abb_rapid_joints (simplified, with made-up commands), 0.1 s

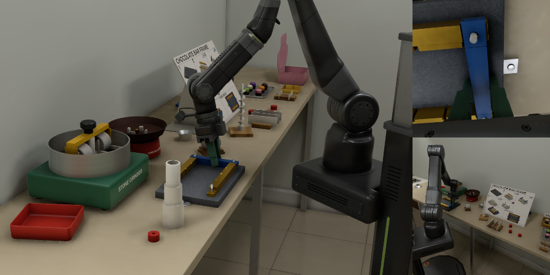R joints -65 39 97 8 56 26, 266 345 36, -19 -12 -97, 55 -84 0, 19. Torso joints 408. Base. Camera -942 1327 639, 75 -58 -32, -61 -79 1
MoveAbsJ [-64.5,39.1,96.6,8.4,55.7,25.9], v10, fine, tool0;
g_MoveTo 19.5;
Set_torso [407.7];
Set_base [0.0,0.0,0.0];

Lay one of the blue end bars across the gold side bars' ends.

MoveAbsJ [-64.5,39.1,96.6,8.3,55.5,26.0], v10, fine, tool0;
g_MoveTo 34.5;
Set_base [-0.1,0.0,0.0];
